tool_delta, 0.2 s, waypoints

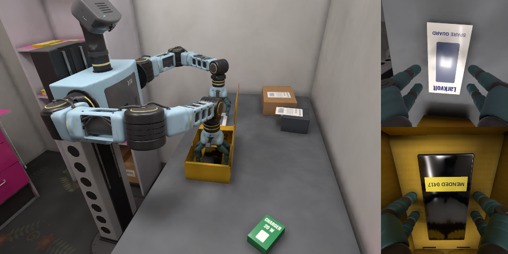R 48 547 692, 0 100 0, -97 0 23, 89, tips 19 -52 131, 19 53 130, -19 54 130, -19 -53 131. L 100 501 1007, -4 100 -3, 98 3 -17, 75, tips 18 46 131, 19 -45 130, -19 -47 131, -19 48 132. Base. Camera 1342, -4 50 87, 100 7 0

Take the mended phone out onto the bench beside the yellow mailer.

R500500504500500500482t500506501i500493501m500493501r500506501 L490502486515486478476t500487485i500515484m500514485r500488488 B500500500
